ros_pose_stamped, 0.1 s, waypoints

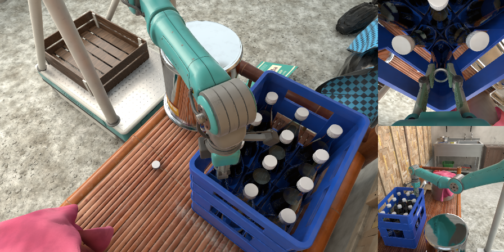R 996 -356 320, 4 3 -100, 71 -71 0, 25. Camera 1089 -578 867, -34 41 -85, 79 62 -2
pose: {position: {x: 0.9961, y: -0.3561, z: 0.3196}, orientation: {x: -0.924, y: -0.382, z: -0.025, w: 0.008}}
gripper: {position: 0.0249}

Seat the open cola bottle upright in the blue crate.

pose: {position: {x: 0.9953, y: -0.3558, z: 0.3004}, orientation: {x: -0.923, y: -0.383, z: -0.034, w: 0.015}}
gripper: {position: 0.0191}
